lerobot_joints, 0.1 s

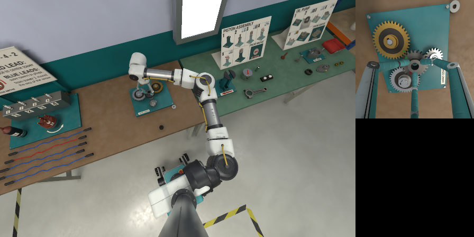R joints 100 22 -91 80 94 -92 -80, 690 -68 94, -1 0 -100, -75 66 1, 29, tips 0 -21 198, 18 11 199, -18 10 199. Torso joints 281. Base. Camera 114 -29 959, 32 -15 -93, -43 -90 0
{"j1.pos": 100.1, "j2.pos": 21.9, "j3.pos": -91.1, "j4.pos": 80.2, "j5.pos": 94.1, "j6.pos": -91.6, "j7.pos": -80.4, "grip.pos": 17, "thumb_x.pos": 0.0, "thumb_y.pos": -20.8, "thumb_z.pos": 198.3, "index_x.pos": 18.3, "index_y.pos": 10.8, "index_z.pos": 198.8, "middle_x.pos": -18.2, "middle_y.pos": 10.2, "middle_z.pos": 198.7, "t1.pos": 280.7, "forward.pos": 0.0, "left.pos": 0.0, "turn_left.pos": 0.0}

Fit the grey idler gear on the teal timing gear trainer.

{"j1.pos": 99.1, "j2.pos": 22.0, "j3.pos": -91.4, "j4.pos": 80.4, "j5.pos": 93.3, "j6.pos": -90.7, "j7.pos": -80.3, "grip.pos": 8, "thumb_x.pos": 0.0, "thumb_y.pos": -0.3, "thumb_z.pos": 191.9, "index_x.pos": -11.2, "index_y.pos": -6.2, "index_z.pos": 185.8, "middle_x.pos": 10.1, "middle_y.pos": -6.2, "middle_z.pos": 185.8, "t1.pos": 280.9, "forward.pos": 0.0, "left.pos": 0.0, "turn_left.pos": 0.0}
